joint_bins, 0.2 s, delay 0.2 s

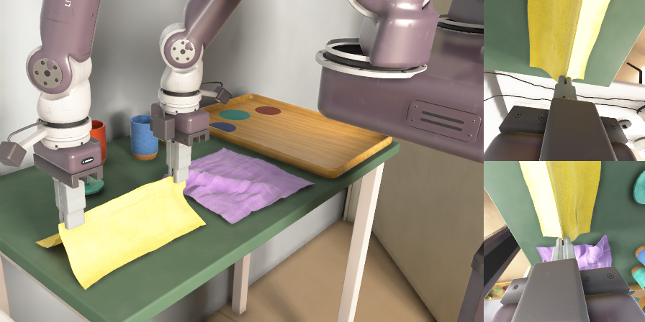R joints -50 67 13 64 0 35 -39, 382 192 84, 1 1 -100, 100 -1 1, 2. L joints 33 47 30 87 -1 15 -124, 385 404 84, 0 1 -100, -100 1 0, 2. Torso joints 831. Base. Camera -194 759 480, 56 -72 -41, -77 -63 6

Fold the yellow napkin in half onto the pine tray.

137 101 140 159 128 112 119 13 112 109 134 147 127 122 145 0 128 128 128 128
